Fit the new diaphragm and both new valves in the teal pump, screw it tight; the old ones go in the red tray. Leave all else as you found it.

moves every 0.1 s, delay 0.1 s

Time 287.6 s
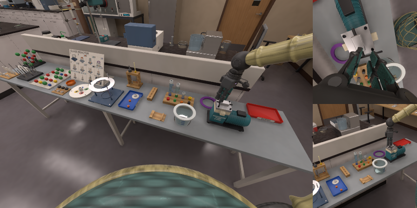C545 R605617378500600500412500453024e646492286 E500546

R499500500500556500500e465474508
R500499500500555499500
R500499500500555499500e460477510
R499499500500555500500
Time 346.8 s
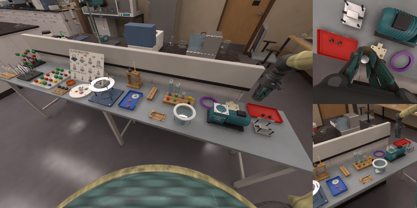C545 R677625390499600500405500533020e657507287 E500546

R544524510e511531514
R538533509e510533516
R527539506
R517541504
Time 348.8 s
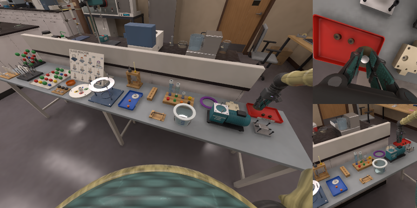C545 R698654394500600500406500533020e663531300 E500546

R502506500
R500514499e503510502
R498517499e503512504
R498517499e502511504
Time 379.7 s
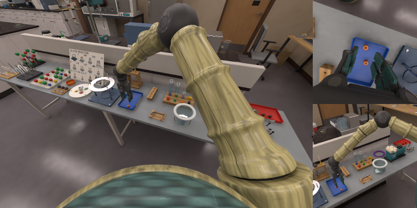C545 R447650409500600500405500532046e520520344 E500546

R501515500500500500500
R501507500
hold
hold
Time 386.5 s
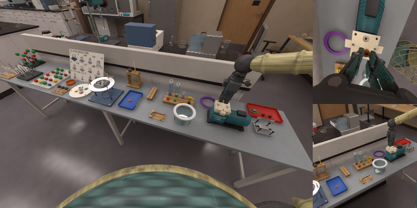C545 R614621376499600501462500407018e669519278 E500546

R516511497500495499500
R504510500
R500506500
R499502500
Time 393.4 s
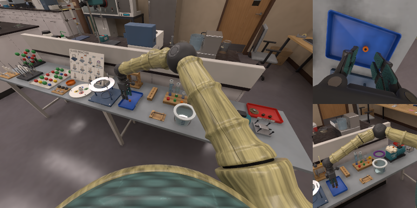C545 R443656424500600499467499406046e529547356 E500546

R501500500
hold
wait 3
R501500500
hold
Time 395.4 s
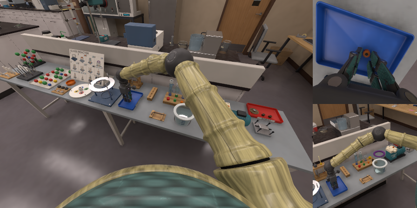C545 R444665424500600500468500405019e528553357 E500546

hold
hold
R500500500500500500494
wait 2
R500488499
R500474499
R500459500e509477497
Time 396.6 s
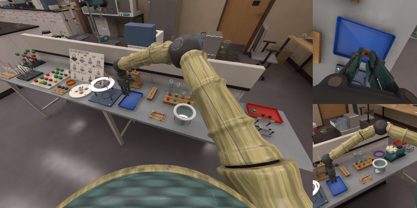C545 R445644424500600501468501405018e532539355 E500546

R528456492
R538466490
R545475488
R550485486499500500500e548476492
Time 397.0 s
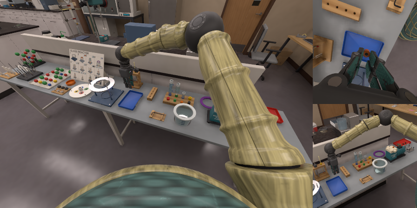C545 R458624420500600501468501405018e550520350 E500546

R553492486e550481492
R554498486e548484491
R553500485e546485490
R553501485e545487489
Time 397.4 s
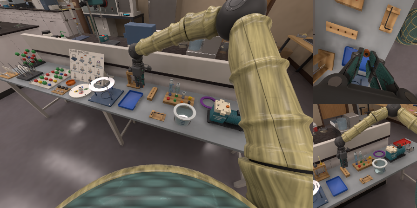C545 R478620414500600501468501405018e566513347 E500546

R553500486e545488487
R553501486e545490485
R553501485e544492484
R553500485e543493482
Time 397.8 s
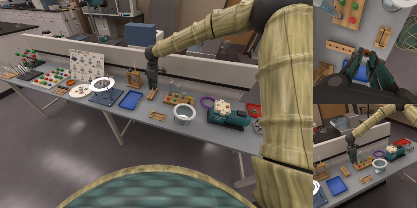C545 R504621407500600501468501405018e591507340 E500546

R553500485e543494481
R553499486e543495480
R552500486e542496479
R552500486e541498477
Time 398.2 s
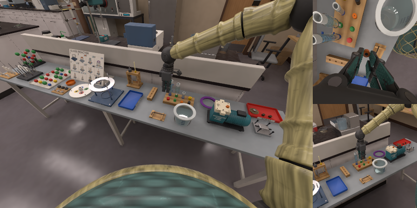C545 R524620402500600501468501405018e605505333 E500546

R552500485e541499475
R553499485e541500474
R553500485e540502473
R552500486e539504472
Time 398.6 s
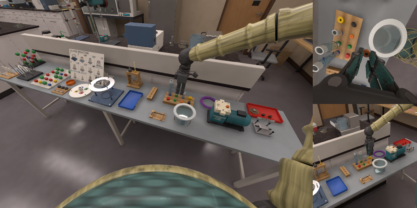C545 R547621396500600501468501405018e624505322 E500546

R552500486e538505470
R552499486e537506469
R552499485e537508468
R553500486e535509467
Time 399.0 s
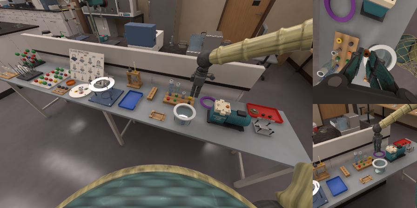C545 R570620389499600501468501405018e641507309 E500546

R552500486e534511466
R549500486e531513467
R546500487e528513469
R537504490
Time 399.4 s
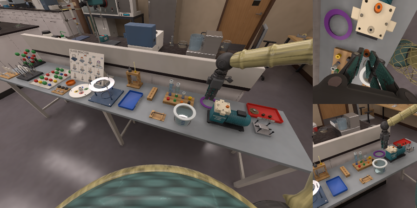C545 R593621383499600501468501405018e657512294 E500546

R527508494
R514511497
R504510499
R500506500
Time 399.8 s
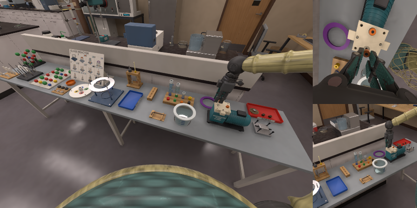C545 R605625380500600500468500405018e663517287 E500546

hold
hold
hold
hold
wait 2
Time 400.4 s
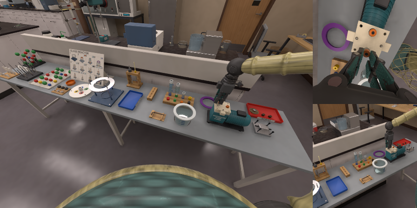C545 R605626380500600500468500405018e663517287 E500546

R498499500
hold
hold
hold
R499505500
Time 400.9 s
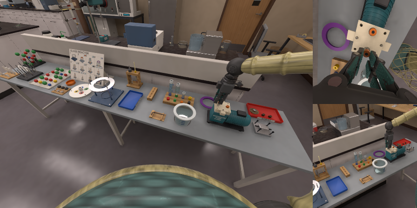C545 R605626380500600500468500405018e663517287 E500546

R498510500
R498511500
R499509499e501506503
R499507499
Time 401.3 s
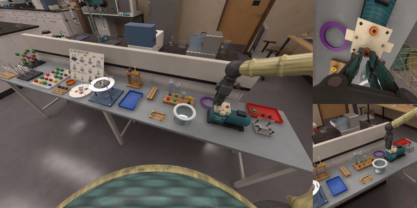C545 R604629380500600500468500405018e662517289 E500546

R499506500
R499505500
hold
hold
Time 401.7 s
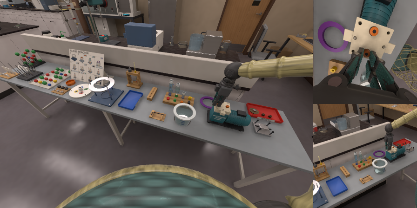C545 R605631380500600500468500405018e663519290 E500546

R499500500
hold
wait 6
R499499500500500500510
hold
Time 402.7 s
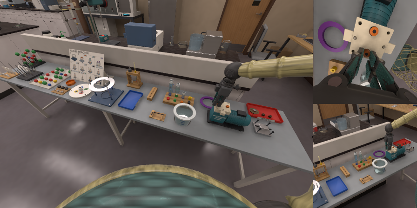C545 R604631380500600500468500405018e663519290 E500546

hold
hold
R500500500
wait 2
R499498499
R499488500
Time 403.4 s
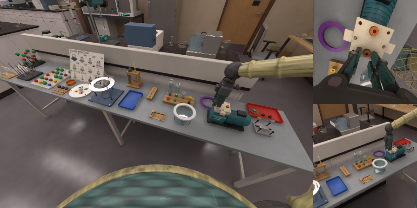C545 R605631380500600500468500405028e663519290 E500546

R502479499500500500508
R517478494
R534483488e521511468
R546492484e527521462
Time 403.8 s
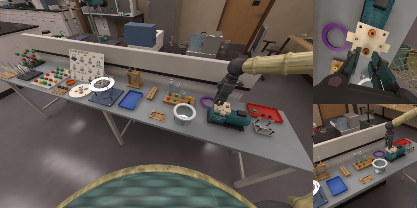C545 R608624379500600500468501405036e665517285 E500546

R551498483e527524460
R552500483499500500500e525526461
R551500483e523528461
R551501482e520531464
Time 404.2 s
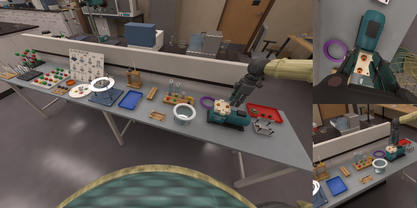C545 R629622372499600500468500405036e676528267 E500546

R551500483e519534463
R546500485e515532469
R538500487e512531474
R533500489e512543478
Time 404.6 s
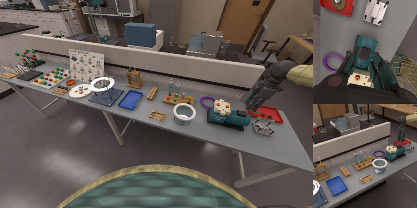C545 R650622365499600500468500405036e684543251 E500546

R528502490e512562482
R525505491e509567485
R525506492
R525507492499501499500e501547492
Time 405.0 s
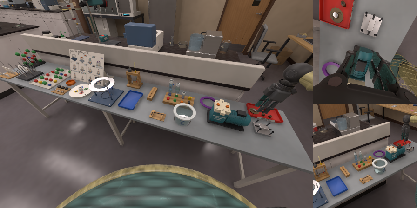C545 R665623360499600500468500405036e690574242 E500546

R528516490e500538488
R532526488e499533484
R531536488
R522542491
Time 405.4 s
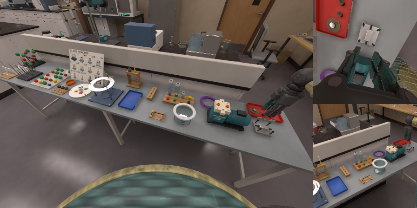C545 R675630357499600500468500405036e689585238 E500546

R511539496e499509491
R504534498e500497496
R499524499e501491498
R496515500e501492499
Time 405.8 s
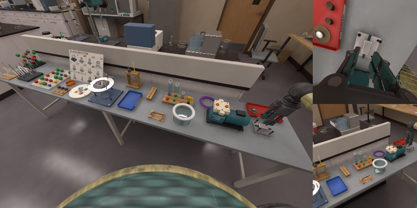C545 R680648354499600499467499406036e686591235 E500546

R495506500e501495498
Re500500498
R496499499
hold
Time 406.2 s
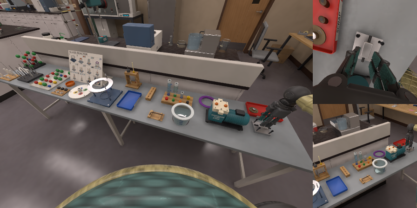C545 R677652354500600500467499406036e684588235 E500546

hold
hold
hold
hold
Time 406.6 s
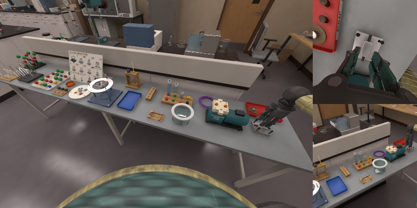C545 R677652354500600500467500406036e684588235 E500546

hold
R500501500
hold
R501503500
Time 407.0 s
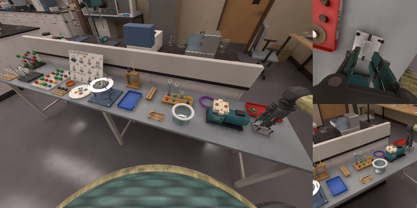C545 R678652354500600500467500405036e685588235 E500546

R502503500
hold
hold
hold
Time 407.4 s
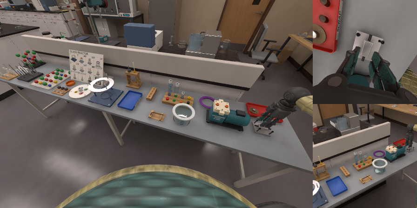C545 R680652354500600500467500406036e687588235 E500546

R507508497
R513514495501500500500
R511519495
R505520497
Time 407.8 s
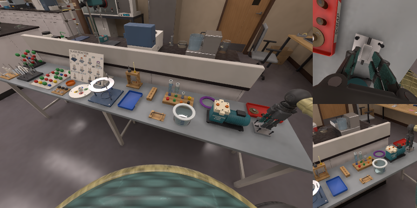C545 R685656353500600500467500406036e688591233 E500546

R501518499
R500513500
R499506500
hold
